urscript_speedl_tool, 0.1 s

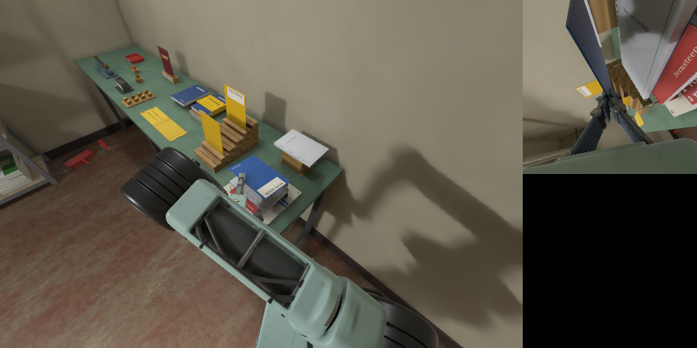R -75 617 496, 5 12 99, -12 99 -12, 1. Base. Head 16 50. Camera 759, 0 77 64, 100 0 0

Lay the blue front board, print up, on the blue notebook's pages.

speedl(in_tool([0.010, 0.035, 0.000, 0.00, 0.00, 0.00]), a=5)
rq_move(255)
set_base([0.000, 0.000, 0.00])
set_head([0.00, 0.00])
